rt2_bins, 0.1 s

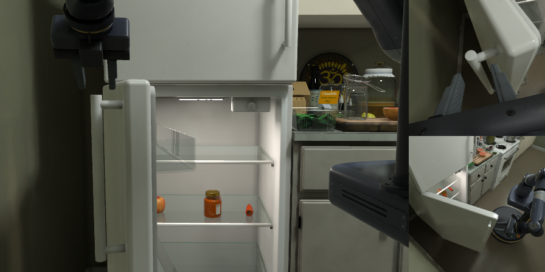R 165 601 1010, 76 2 -65, 2 -100 -1, 40. Camera -540 534 990, 98 -17 -11, -17 -99 0

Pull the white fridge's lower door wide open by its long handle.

0 134 114 137 127 130 137 163
